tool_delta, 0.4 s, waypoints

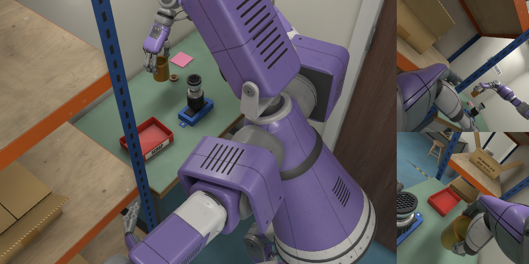R -159 996 1126, -1 100 0, -56 0 -83, 51, tips 15 14 124, 24 80 125, 6 80 125, -10 42 57. L -125 940 517, 47 3 88, 88 8 -47, 96, tips 15 12 123, 21 -106 124, 4 -106 125, -13 -107 122. Base. Camera 1170, -2 77 64, 100 3 0

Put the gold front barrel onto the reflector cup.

R549496429500501470485t501516498i499491499m500493499r500500500 L500500500500500500500 B500500500
